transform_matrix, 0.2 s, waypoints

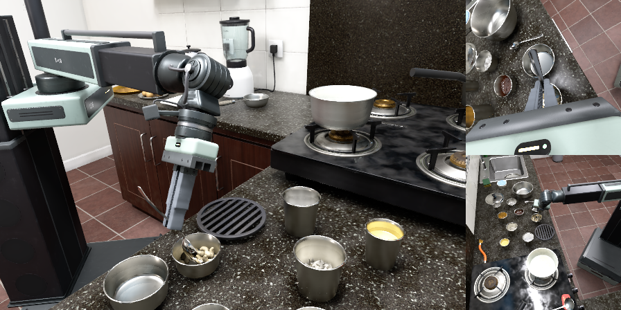R 450 -651 98, -30 -43 -85, -52 82 -23, 7. Camera 527 -1128 429, 6 91 -41, 100 -9 -5
matrix: -0.801 -0.519 -0.298 0.450 -0.375 0.823 -0.426 -0.651 0.467 -0.229 -0.854 0.098; gripper: 0.007

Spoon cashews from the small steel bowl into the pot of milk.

matrix: -0.801 -0.520 -0.297 0.453 -0.378 0.823 -0.424 -0.648 0.465 -0.227 -0.855 0.097; gripper: 0.000
